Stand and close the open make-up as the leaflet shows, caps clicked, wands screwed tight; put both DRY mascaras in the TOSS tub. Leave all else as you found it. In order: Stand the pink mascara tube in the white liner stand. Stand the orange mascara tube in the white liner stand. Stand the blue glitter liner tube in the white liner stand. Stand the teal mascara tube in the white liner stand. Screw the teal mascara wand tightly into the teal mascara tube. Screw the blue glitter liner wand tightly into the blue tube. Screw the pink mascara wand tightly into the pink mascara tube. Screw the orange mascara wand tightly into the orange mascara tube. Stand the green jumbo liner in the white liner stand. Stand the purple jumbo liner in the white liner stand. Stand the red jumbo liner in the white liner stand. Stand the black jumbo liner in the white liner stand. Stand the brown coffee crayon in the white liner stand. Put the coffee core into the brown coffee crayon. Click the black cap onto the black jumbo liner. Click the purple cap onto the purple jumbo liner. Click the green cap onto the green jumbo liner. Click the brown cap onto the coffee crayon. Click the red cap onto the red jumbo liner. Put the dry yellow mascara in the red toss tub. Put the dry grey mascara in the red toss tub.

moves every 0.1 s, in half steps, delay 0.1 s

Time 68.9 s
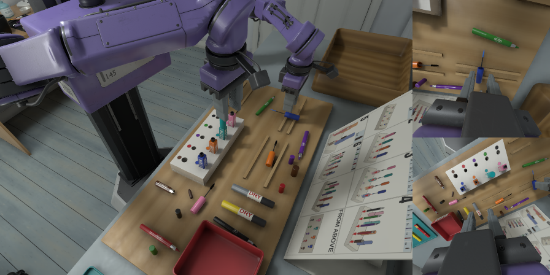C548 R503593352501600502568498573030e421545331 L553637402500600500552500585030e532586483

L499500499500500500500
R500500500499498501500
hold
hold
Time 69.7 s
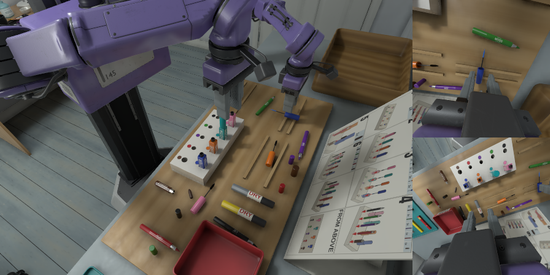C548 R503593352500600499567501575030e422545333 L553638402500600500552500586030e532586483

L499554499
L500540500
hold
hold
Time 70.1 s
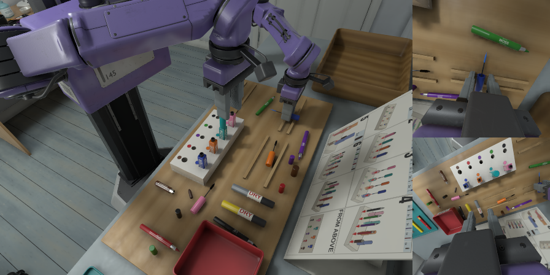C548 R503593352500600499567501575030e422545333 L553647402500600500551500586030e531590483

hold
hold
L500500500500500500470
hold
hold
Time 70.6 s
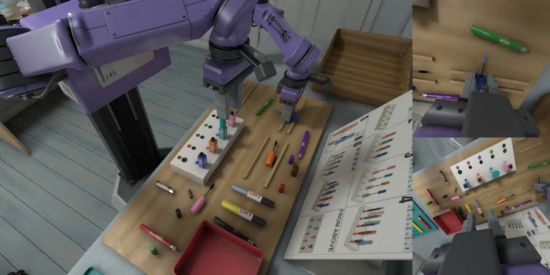C548 R503593352500600499567501575030e422545333 L553647402500600500551500586017e531590483

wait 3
L494470497500492503500
L490444493499480507500
L478438482495452517500
L467452471492426526500e503482494
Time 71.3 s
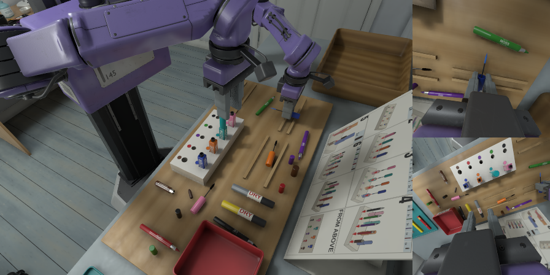C548 R503593352500600499567501575030e422545333 L552642401498600499545501589017e532587483

L458470460490406534500e501492496
L455478457490398537500e500494503
L455478454490396540500e500494506
L456478456494396541500e499494510
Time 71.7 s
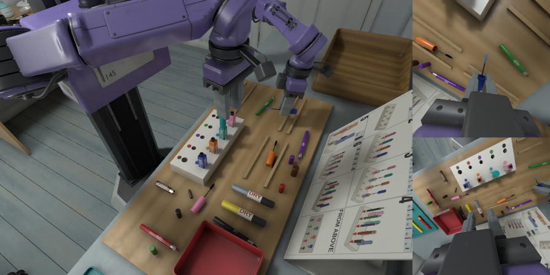C548 R503593352500600499567501575030e422545333 L547637396485598491502510599017e532586482

L455478454497398544500e499494510
L455478454501400548500e499498507
L454478456507402554500e499498507
L455476457510404559500e500498503
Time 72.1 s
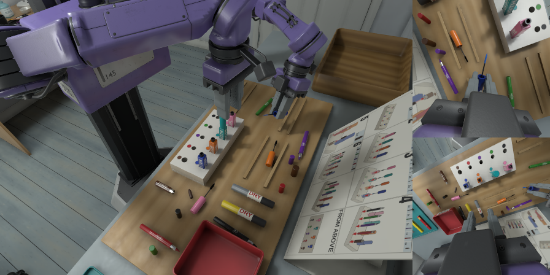C548 R503593352500600499567501575030e422545333 L539633389472593475444506583017e532585483

L455476457512408563500e500498503
L458476457514410566500e499504504
L456476456517412569500
L457476459520416572500
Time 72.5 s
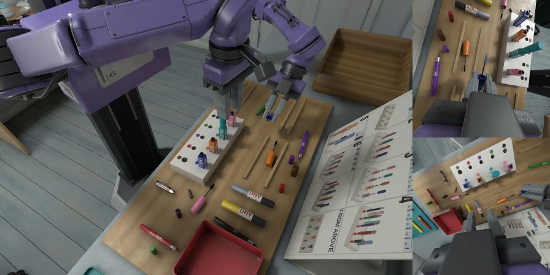C548 R503593352500600499567501575030e422545333 L532630381459582461413476543017e532585483

L457476459524420573500
L457474459527424576500
L458474457530430581500
L457474459532434585500e501508490
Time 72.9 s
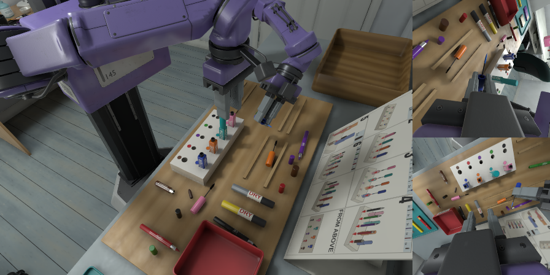C548 R503593352500600499567501575030e422545333 L525626374449569449421438496017e532585484

L459474459535438588500e500514492
L458474460536442590500
L458474460538446591500
L458474460540452591500
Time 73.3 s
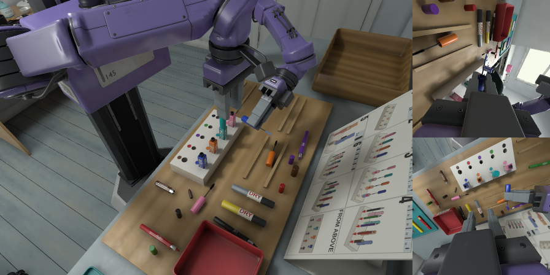C548 R503593352500600499567501575030e422545333 L517621366438549439474414457017e532586482

L458472460543458594500
L459472461545464595500e501514479
L461472460545470598500e499520477
L462474461545474598500e498524479
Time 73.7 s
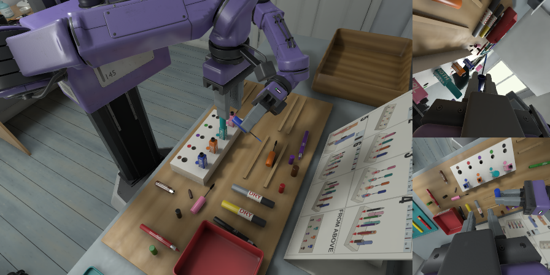C548 R503593352500600499567501575030e422545333 L510616360433530433531429437017e532588478

L462472461546478599500e498524476
L464474463543480597500
L468478467539482584500
L475482474530486567500
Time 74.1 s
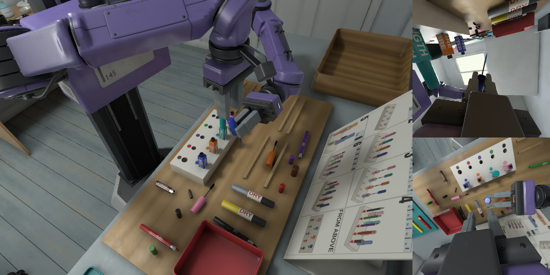C548 R503593352500600499567501575030e422545333 L505613354430511429565468431017e532591475

L484488485519490543500
hold
hold
hold
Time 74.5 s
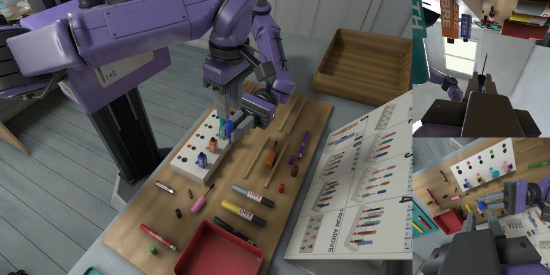C548 R503593352500600499567501575030e422545333 L502610351433500425575500433017e532593474

hold
R500528503
R502558504
R500576503e504538479
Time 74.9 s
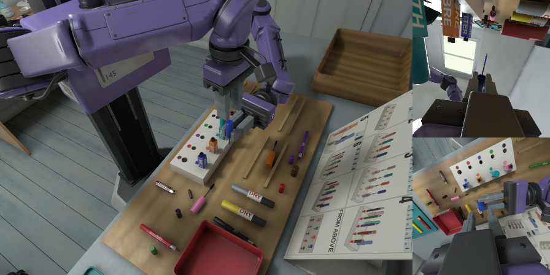C548 R503596352500600499567501575030e422546332 L502610351434500425575500434017e532593474

R501574501e504540479
R500550500501500499500e501526484
hold
R500508500
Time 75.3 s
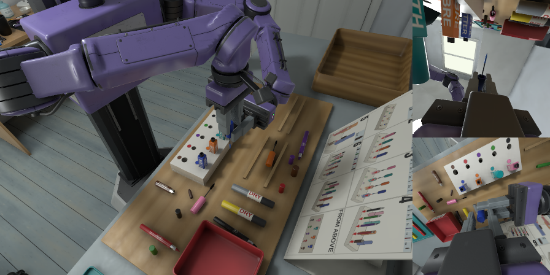C548 R503606352500600500567500575030e423551329 L502610351434500425575500434017e532593474

hold
hold
hold
R499500501500500500470
hold
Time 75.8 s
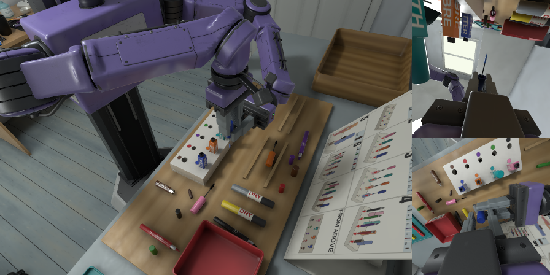C548 R504606352500600500567500575030e423551329 L502610351434500425575500434017e532593474

hold
hold
R500500500
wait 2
L499500499500500500513
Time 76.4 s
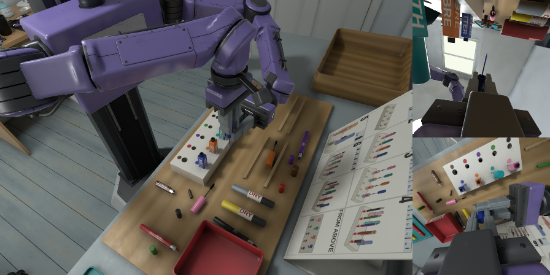C548 R503606352500600500567500575016e423551329 L502610351434500425575500434017e532593474

hold
hold
hold
L510498512
L529498533
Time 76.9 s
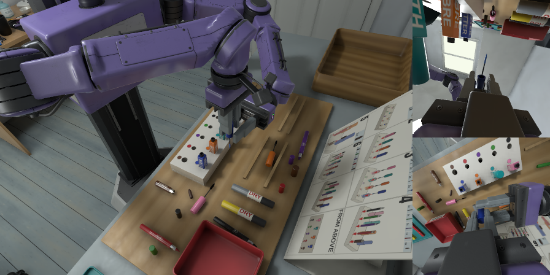C548 R503606353500600500567500575016e423551329 L502610351434500425575500434030e532593474

R489500500500486500500 L542494554505504483500
R469498498500464500500 L541488567516510454500e504436551
R443498496500436500500 L532478571525518427500
R421498494500412500500 L523472569534522409500
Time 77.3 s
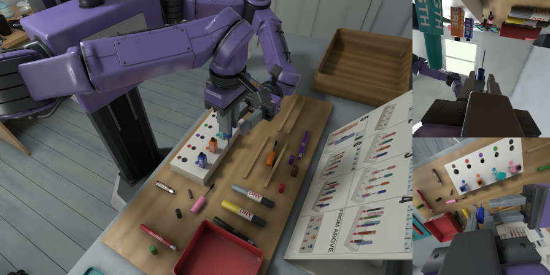C548 R502606353500600500561500579016e421551328 L507610358433507426573496432030e532589480

R414498492500404500500e439528448 L519468567538526399500
R423498493501412501500e444530455 L522466567541530396500
R443500496500436503500e461526468 L526464571545534397500
R469500498500462503500 L530462573548540400500
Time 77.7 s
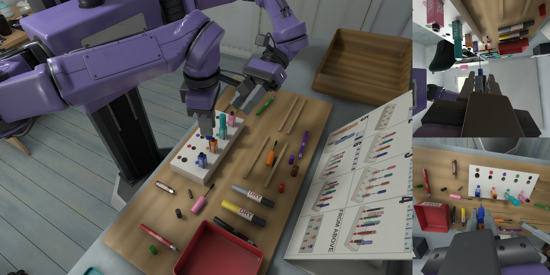C548 R489606351501600500517500599016e411555320 L510605369440555442555476420030e531570484

L532460574553544404500e475394457
L532456574557550408500e469398448
R499500499 L530456567554548417500e465408447
L526458557546542431500e465420453
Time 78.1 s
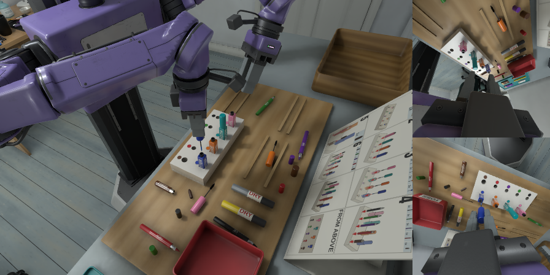C548 R485606351500600500500500600016e409557317 L515598383475594479516482403030e526549477

L519468541536530451500e471442467
L511480524522516471500
L506492511
hold
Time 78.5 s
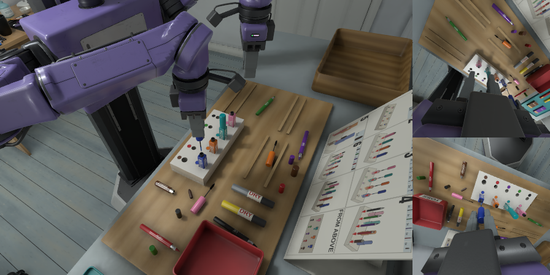C548 R485606351500600500500500600016e409557317 L518593389499600499498499400030e523542473

hold
hold
R499504501
R499508501
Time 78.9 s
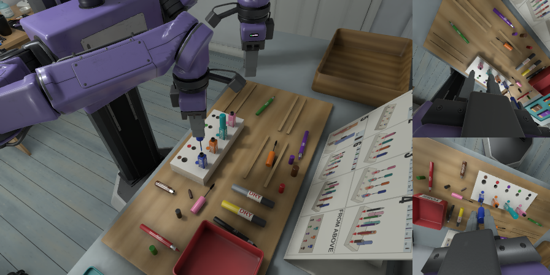C548 R485606351500600500500500600016e409557317 L518593389500600500497500400030e523542473

R499514501
R499516499
R499514499
hold
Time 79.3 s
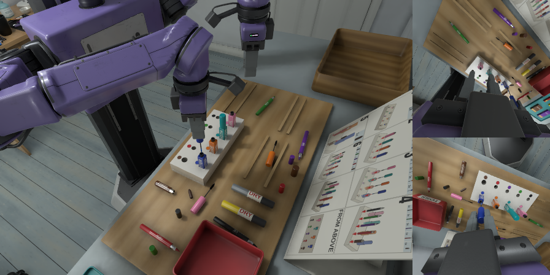C548 R485608351500600500500500600016e409558317 L518593389500600500497500400030e523542473

hold
hold
hold
R500516500
R500534500
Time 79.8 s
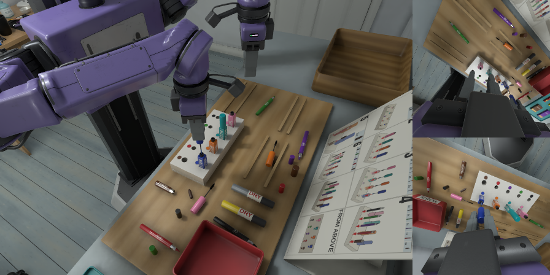C548 R485609351500600500500500600016e409559317 L518593389500600500497500400030e523542473

R500552500
R500556500
R500556500499500499500
R500550500499508499500
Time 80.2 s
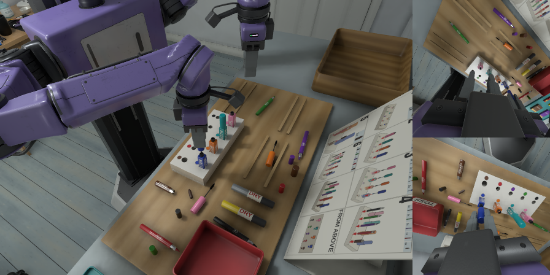C548 R485617351499600500500500600016e409562316 L518593389500600500497500400030e523542473

R500536500499546499500e501508499
R500518500500590500500e497484503
R500506500500624500500e497464509
R500504500500638500500
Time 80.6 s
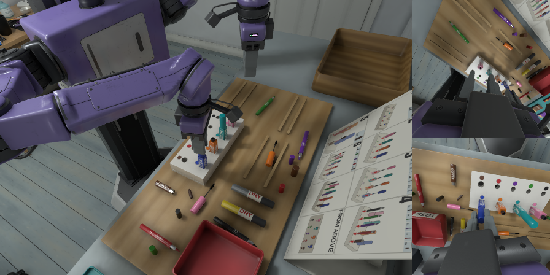C548 R485622351500600500538500593016e409562316 L518593389500600500497500400030e523542473

R500504500500644500500e498452514
R500504500500644500500
R500504500500646500500e499452518
R500504500500646500500
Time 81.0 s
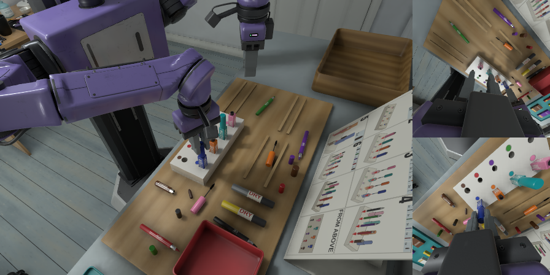C548 R485622351500600500593500537016e409553319 L518593389500600500497500400030e523541473

R500504500500646500500e501450525
R500504500500646500500
R500504500500646500500e504450531
R500504500500646500500
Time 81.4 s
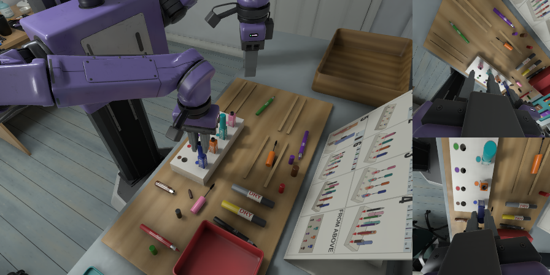C548 R485622351500600500594500466016e409547322 L518593389500600500497500400030e523542473

R500504500500644500500e505450538
R500504500500644500500
R500504500500646500500e507450545
R500504500500646500500
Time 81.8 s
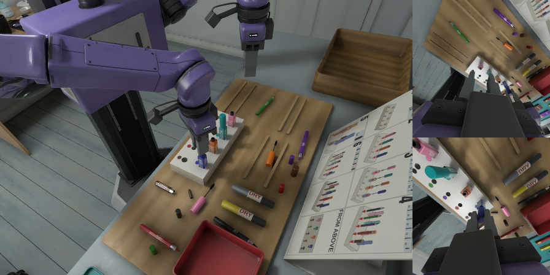C548 R485622351500600500540500408016e410538328 L518593389500600500497500400030e523542473

R500504500500646500500
R500504500500646500500e511454558
R500504500500646500500
R500504500500646500500
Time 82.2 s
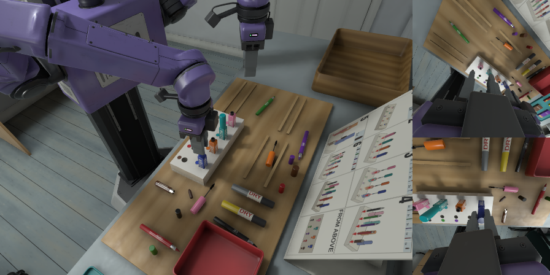C548 R485622351500600500460500408016e411530337 L518593389500600500497500400030e523541473

R500504500500646500500e516464568
R500504500500646500500
R500504500500646500500
R500504500500638500500
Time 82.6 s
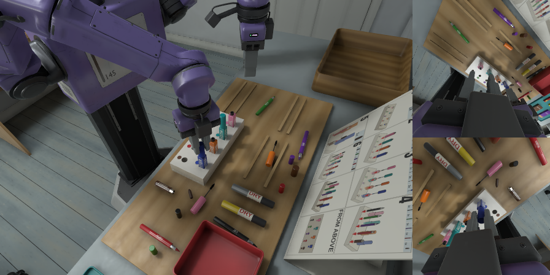C548 R485622351500600500406500467016e414524348 L518593389500600500497500400030e523541473

R500502500500600500500
hold
hold
R500502500500506500500
